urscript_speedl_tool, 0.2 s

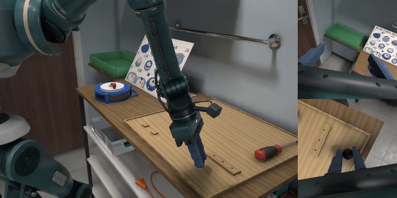R 134 393 549, 36 92 -14, -37 0 -93, 25. L -593 42 1247, 58 38 72, 78 1 -63, 110. Base. Camera 459, 0 38 93, 100 0 0

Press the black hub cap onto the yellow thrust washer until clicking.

speedl(in_tool([0.001, 0.000, -0.001, 0.00, 0.00, 0.00]), a=5) # right
rq_move(254) # right
speedl(in_tool([0.000, 0.000, 0.000, 0.00, 0.00, 0.00]), a=5) # left
rq_move(0) # left
set_base([0.000, 0.000, 0.00])
